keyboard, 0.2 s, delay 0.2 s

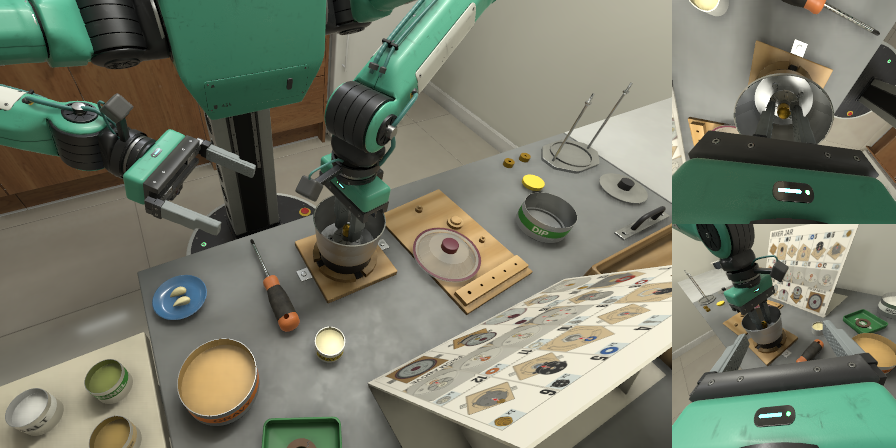R -128 368 383, 94 26 -23, -23 0 -97, 110. L 47 461 414, 0 100 0, -59 0 81, 26. Base. Camera 550, 4 74 67, 100 -6 0

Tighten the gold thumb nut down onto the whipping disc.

L> x23
